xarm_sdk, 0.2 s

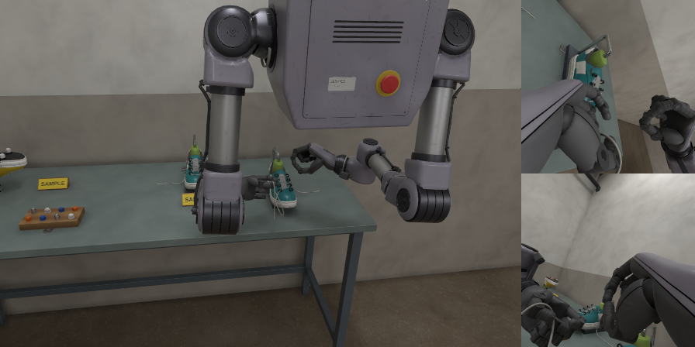R 339 -1 995, 29 80 -53, 51 34 79, 0, tips 15 39 108, 21 49 110, 5 43 68, -12 41 60, -27 38 55. L 310 50 946, -23 -97 0, -91 22 36, 13, tips 15 -27 108, 23 -66 109, 5 -44 74, -11 -40 66, -27 -37 59. Base. Camera -737 297 1496, 89 -16 -43, -17 -99 3
right.set_servo_cartesian([338.5, -1.2, 995.4, 123.9, -17.8, 148.2])
right.set_gripper_position(0)
right.move_thumb(15.3, 39.1, 108.2)
right.move_index(21.1, 49.5, 109.5)
right.move_middle(5.0, 43.5, 68.1)
right.move_ring(-11.5, 41.1, 60.4)
right.move_little(-27.3, 38.4, 54.7)
left.set_servo_cartesian([310.2, 49.7, 945.8, 90.2, -69.1, -13.6])
left.set_gripper_position(114)
left.move_thumb(15.1, -27.0, 108.1)
left.move_index(22.6, -65.9, 109.2)
left.move_middle(5.0, -43.8, 74.3)
left.move_ring(-11.3, -40.0, 66.1)
left.move_little(-27.0, -37.4, 59.2)
base.move(0.0, 0.0, 0.0)

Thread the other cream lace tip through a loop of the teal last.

right.set_servo_cartesian([337.0, -2.8, 993.9, 124.0, -20.1, 148.4])
right.set_gripper_position(1)
right.move_thumb(15.4, 40.6, 107.4)
right.move_index(21.0, 47.3, 108.2)
right.move_middle(5.0, 43.5, 68.0)
right.move_ring(-11.4, 41.1, 60.3)
left.set_servo_cartesian([310.3, 49.2, 946.3, 90.2, -69.1, -13.5])
left.set_gripper_position(112)
left.move_thumb(15.1, -26.8, 108.2)
left.move_index(22.1, -66.1, 109.1)
left.move_middle(5.0, -44.0, 73.7)
left.move_ring(-11.5, -40.0, 65.5)
left.move_little(-27.3, -37.4, 59.1)
